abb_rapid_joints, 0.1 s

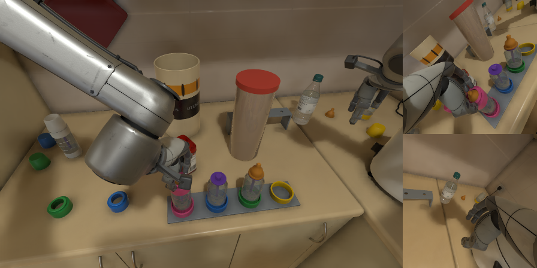R joints 121 104 -117 113 -107 75 -103, 512 -496 224, 0 0 -100, 70 -71 0, 45, tips 14 20 134, 26 81 136, 7 82 135, -11 44 71. L joints 125 41 -108 134 -121 53 -71, 424 3 149, 2 -1 -100, -90 43 -3, 36, tips 14 -21 133, 24 -74 134, 7 -72 134, -11 -45 68. Torso joints 740. Base. Head -8 42. Camera 134 -13 546, 74 -10 -67, -14 -99 0
T_ROB_R: MoveAbsJ [120.6,104.1,-117.0,112.6,-107.5,74.5,-103.1], vmax, fine, tool0;
T_ROB_R: g_MoveTo 45.2;
T_ROB_R: Set_thumb [13.6,20.2,134.0];
T_ROB_R: Set_index [26.1,81.5,135.6];
T_ROB_R: Set_middle [6.6,81.7,135.0];
T_ROB_R: Set_ring [-10.9,43.6,71.2];
T_ROB_L: MoveAbsJ [125.2,40.7,-107.7,133.8,-120.7,52.6,-70.5], vmax, fine, tool0;
T_ROB_L: g_MoveTo 35.7;
T_ROB_L: Set_thumb [13.8,-21.2,133.4];
T_ROB_L: Set_index [24.2,-74.0,134.0];
T_ROB_L: Set_middle [6.7,-72.3,133.9];
T_ROB_L: Set_ring [-10.7,-44.6,67.5];
Set_torso [740.3];
Set_base [0.0,0.0,0.0];
Set_head [-7.9,42.0];

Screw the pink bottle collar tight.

T_ROB_R: MoveAbsJ [120.6,103.9,-116.9,112.3,-107.3,74.5,-103.3], vmax, fine, tool0;
T_ROB_R: g_MoveTo 45.3;
T_ROB_R: Set_thumb [13.5,20.3,134.0];
T_ROB_R: Set_index [26.1,81.1,135.3];
T_ROB_R: Set_middle [6.6,81.0,135.4];
T_ROB_R: Set_ring [-10.9,43.6,70.6];
T_ROB_L: MoveAbsJ [123.7,39.4,-108.5,133.3,-121.5,52.3,-70.7], vmax, fine, tool0;
T_ROB_L: g_MoveTo 20.8;
T_ROB_L: Set_thumb [14.7,-29.7,132.9];
T_ROB_L: Set_index [24.8,-72.4,134.3];
T_ROB_L: Set_middle [6.9,-71.3,134.4];
T_ROB_L: Set_ring [-10.7,-44.6,67.6];
Set_torso [738.9];
Set_head [-7.7,41.9];
